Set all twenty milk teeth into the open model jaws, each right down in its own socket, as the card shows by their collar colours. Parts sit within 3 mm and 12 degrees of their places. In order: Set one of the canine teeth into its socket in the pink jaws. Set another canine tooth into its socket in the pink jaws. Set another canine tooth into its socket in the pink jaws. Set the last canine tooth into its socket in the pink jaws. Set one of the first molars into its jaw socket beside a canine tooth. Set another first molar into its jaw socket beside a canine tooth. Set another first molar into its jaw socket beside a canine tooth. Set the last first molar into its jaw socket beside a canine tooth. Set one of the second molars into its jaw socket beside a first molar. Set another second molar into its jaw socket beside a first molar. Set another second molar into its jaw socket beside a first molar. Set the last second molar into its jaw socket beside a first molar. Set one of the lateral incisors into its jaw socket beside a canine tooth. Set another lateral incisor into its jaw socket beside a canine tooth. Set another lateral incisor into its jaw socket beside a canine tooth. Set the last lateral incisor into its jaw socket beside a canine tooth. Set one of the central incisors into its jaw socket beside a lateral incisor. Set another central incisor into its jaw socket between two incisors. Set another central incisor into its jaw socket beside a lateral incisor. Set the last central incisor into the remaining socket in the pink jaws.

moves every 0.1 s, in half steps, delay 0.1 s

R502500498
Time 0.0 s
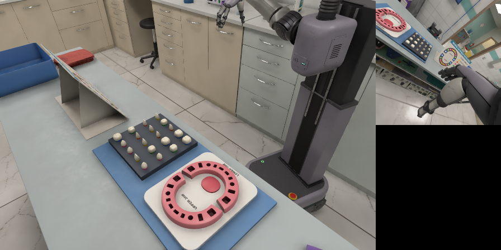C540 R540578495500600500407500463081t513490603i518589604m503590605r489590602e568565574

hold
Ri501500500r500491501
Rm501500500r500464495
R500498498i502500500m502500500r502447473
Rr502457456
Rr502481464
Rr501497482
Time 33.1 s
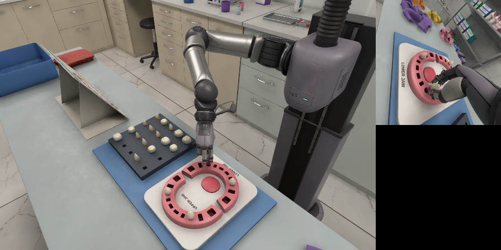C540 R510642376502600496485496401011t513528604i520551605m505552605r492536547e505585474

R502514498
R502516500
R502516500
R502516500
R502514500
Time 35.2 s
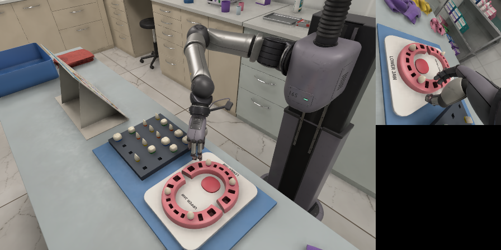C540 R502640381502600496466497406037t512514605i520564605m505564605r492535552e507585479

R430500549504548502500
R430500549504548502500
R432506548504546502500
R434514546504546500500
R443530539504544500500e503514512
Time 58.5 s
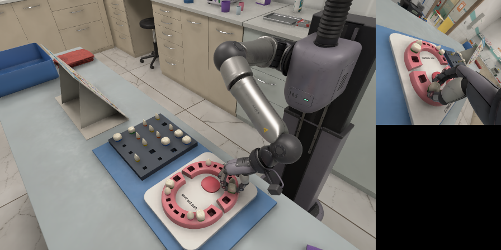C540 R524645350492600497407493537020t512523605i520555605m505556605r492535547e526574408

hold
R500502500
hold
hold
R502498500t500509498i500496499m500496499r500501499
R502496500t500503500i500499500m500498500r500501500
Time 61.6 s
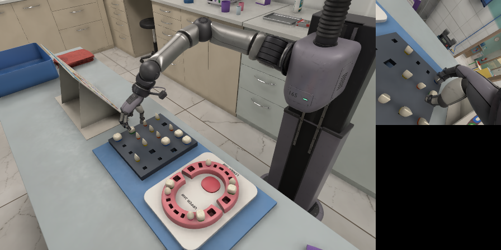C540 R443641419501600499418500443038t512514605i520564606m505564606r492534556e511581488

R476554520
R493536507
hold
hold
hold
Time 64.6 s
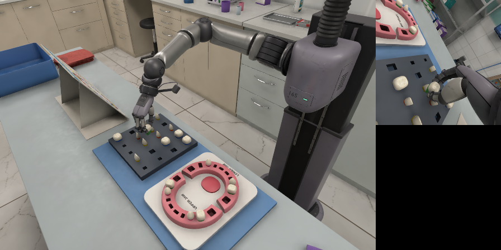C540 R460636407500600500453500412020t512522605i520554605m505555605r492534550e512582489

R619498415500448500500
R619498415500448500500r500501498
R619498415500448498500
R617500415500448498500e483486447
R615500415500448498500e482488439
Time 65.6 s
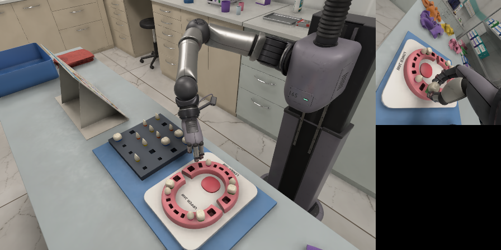C540 R502638376500600500516500401020t512522605i520554605m505555605r491536547e506577471

hold
hold
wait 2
R502500500
R504502502
R504506502
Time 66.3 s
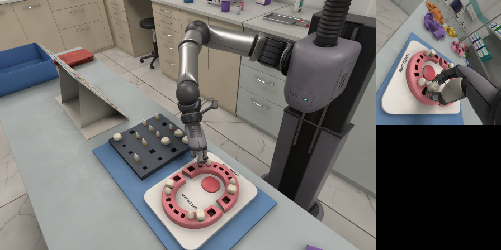C540 R503640375500600500519500402020t512522605i520554605m505555605r491536547e505578469

R504510502
R502512500
R502514500
R502514498
R502514500
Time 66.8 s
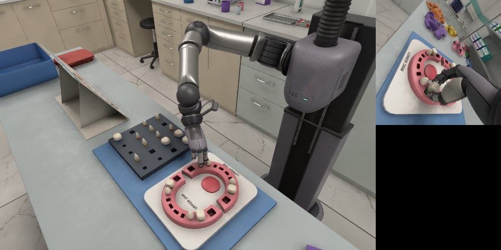C540 R503643375500600500519500402020t512522605i520554605m505555605r491536547e505578469

R502514500
R502514500
R502514500
R502512498
hold
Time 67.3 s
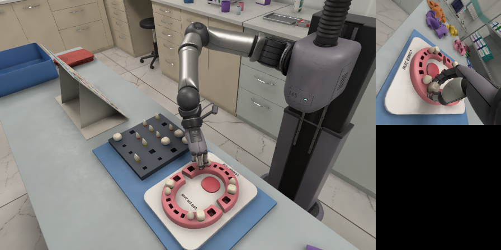C540 R503646375500600500519500402020t512522605i520554605m505555605r491536547e505579468

R502504500
hold
hold
R502498500t500507498i500497499m500497499
Rt500501500i500499500m500499500
R502496500t500499500i500501500m500501500
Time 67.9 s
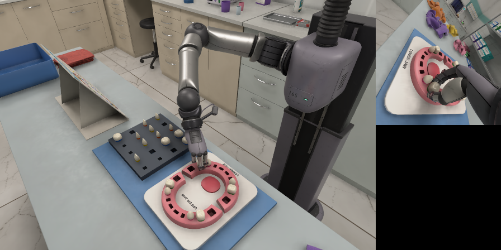C540 R503646375500600500519500402020t512522605i520554605m505555605r491536547e505579468

R502492500t500498500i500503500m500503500
R502480500t500497500i500504500m500504500
R502468500500502500500t500494500i500508500m500507500r500499502
R497462510500514500500t500492500i500510500m500509500r500499504
R494464525498528500500r500499504
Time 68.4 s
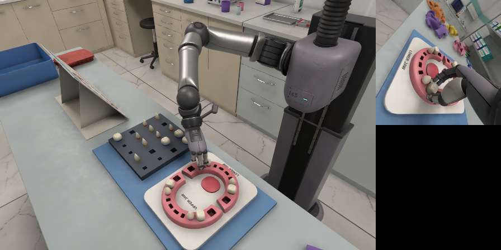C540 R503644376500600500519500402029t512518605i520559606m506560606r491536547e505579468

R488474539500542500500r501499505
R484484548500548500500t501499500r501499504e517488557
R483492552500550500500r500499504
R483496554500550500500
R483498554500550500500
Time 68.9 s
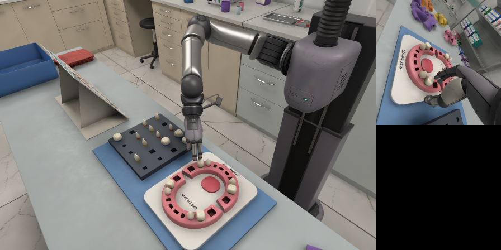C540 R501640383500600500494500400043t513512605i520567606m506567606r492534554e508575477

R483498552500550500500
R483498552500550500500
R481500552500550500500
R481502554500550500500
R481504554500550500500
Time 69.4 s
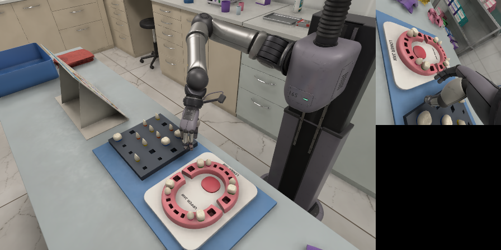C540 R497639393500600500461500408043t513512605i520567606m506567606r491534555e512577487

R483510552500550500500
R484516550500550500500
R486528541500548500500
R489538533500542500500
R494544519500530500500
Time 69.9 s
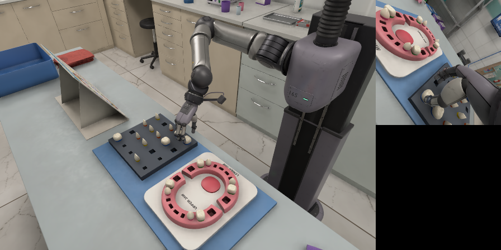C540 R493642404500600499432500426043t513512605i520567606m506567606r491534555e515583495

R497542510
R500528502
hold
hold
hold
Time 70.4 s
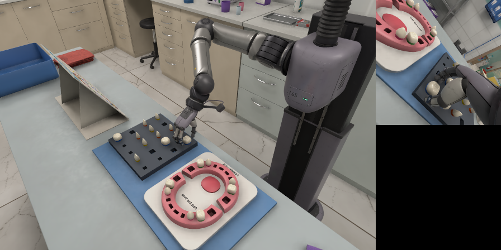C540 R492649406500600499423500436043t513512605i520567606m506567606r491534555e514584494

hold
R500502498t500505500i500495500m500495500
R500504500m500494500
R500504500t500505500i500494500m500494500
Rt500506500i500494500m500494500
Ri500494500m500494500
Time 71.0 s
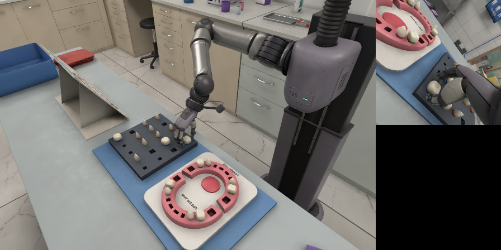C540 R492650406500600499423500436033t513516605i520562606m506561606r491534555e514584494

R500498498t500505500i500494500m500494500
R502486498t500502499i500498499m500498499
R502472498502498500500t500507498i499497499m500497498
R503450494500490500500t500512497i499496499m499496498r500500498
R505434486500478500500t501514497i499495499m499494498
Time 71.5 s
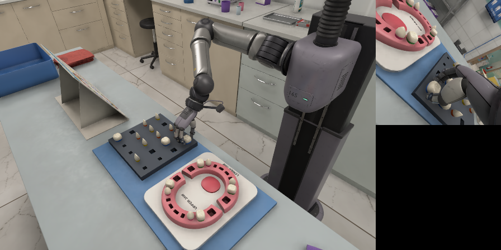C540 R492648406500600499423500436026t513519605i520557605m506557605r491534555e514584495

R509432465500466500500r500500497
R515442442500458500500i499494498m500494498
R519458424500452502500r500500498
R522472414500450500500r500500498e476454432
R524482409500448500500e475460424
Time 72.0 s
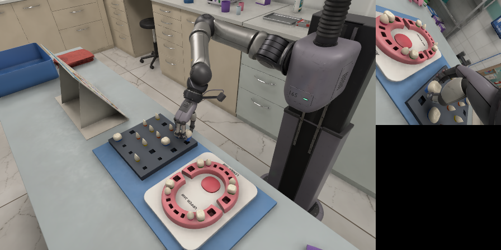C540 R494637399500600500439500421024t513520605i520557605m505557605r491534552e514578492

R524490407500448500500r500501498e475470420
R526496407500450500500e478470416
R526498405498450500500r500501498e480480413
R526498405498450500500e482488413
R524498407498450500500e482502413
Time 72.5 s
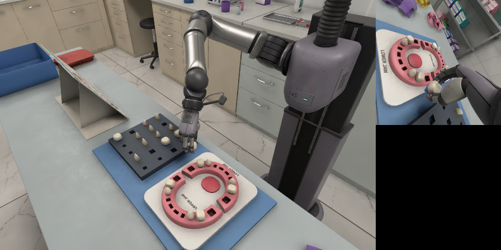C540 R498635382500600501469501405024t513520605i520557605m505557605r491535549e509571476

R524498407498450500500r500501499e482514413
R524498407500448500500
R526498407500448500500
R524500407500448500500
R526500407498450500500
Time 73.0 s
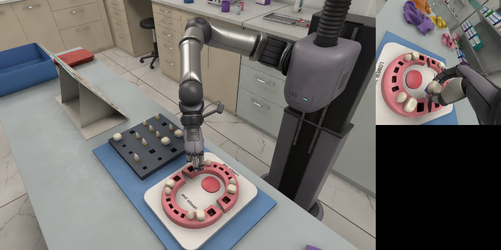C540 R502635363500600501503501400024t513520605i520557605m505557605r491536548e505573458

R526500409498450500500
R526500409498450500500
R526502409498448500500
R524510411498450500500
R525520417498452500500
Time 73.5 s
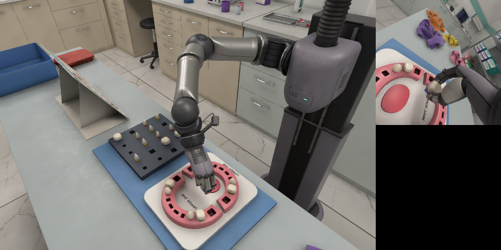C540 R506635345500600501537500407024t513520605i520557605m505557605r491536548e506581438

R519526440498462500500
R515528463500474500500
R509520485500486500500
hold
R502504500
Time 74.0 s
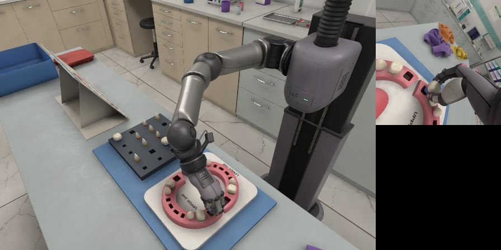C540 R509640334501600500558500419024t513520605i520557605m505557605r491536548e512588422

hold
hold
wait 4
R502498502
hold
hold
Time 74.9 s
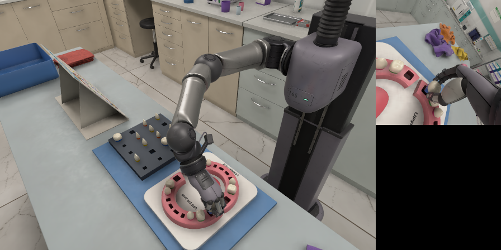C540 R509641334501600500559500419024t513520605i520557605m505557605r491536548e512589422

Rt500512497i500494499r500501499
hold
hold
hold
R504502502
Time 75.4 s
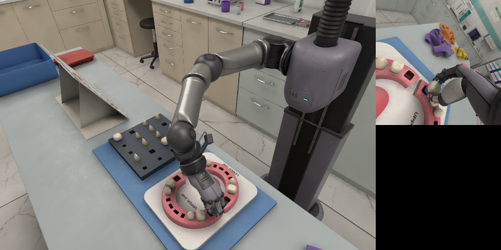C540 R509641334501600500559500419024t512520604i520557605m505557605r491537547e512589422

R504504502
R504510502
R504512500
R504514500
R504514500
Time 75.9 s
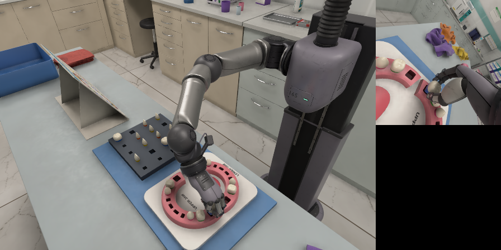C540 R509643334501600500559500419024t512520604i520557605m505557605r491537547e512589422

R502514500
R502514500e500514500
R502514500e500514500
R502512502e498514502
R502508502500500502500
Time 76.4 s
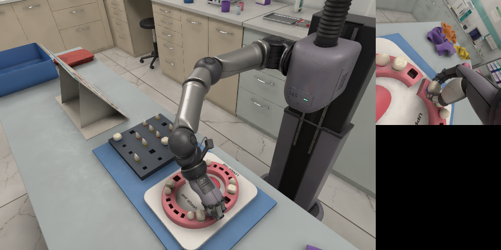C540 R509646334501600500559500419024t512520604i520557605m505557605r491537547e512592422

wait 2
R502500500
hold
Rt502512497
Rt501509498i499496499m500495498
R502498500t500503500i500499500m500498500
